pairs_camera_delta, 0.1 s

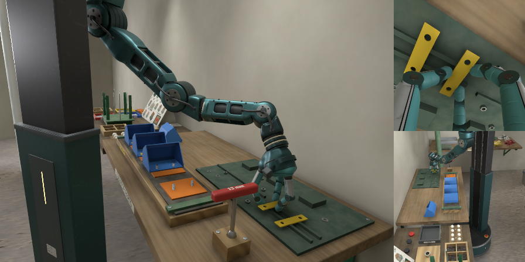R 210 197 698, -4 97 26, -46 -24 85, 34, tips 0 -22 152, 24 14 152, -23 13 152. Base. Camera 1242, 4 -97 -26

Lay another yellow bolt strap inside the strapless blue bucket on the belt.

position x=+0 y=-6 z=-2 grip=-15 thumb thumb_x=+0 thumb_y=+4 thumb_z=-1 index index_x=-2 index_y=-1 index_z=+0 middle middle_x=+3 middle_y=-1 middle_z=-1 | base forward=+0 left=+0 turn_left=+0.0
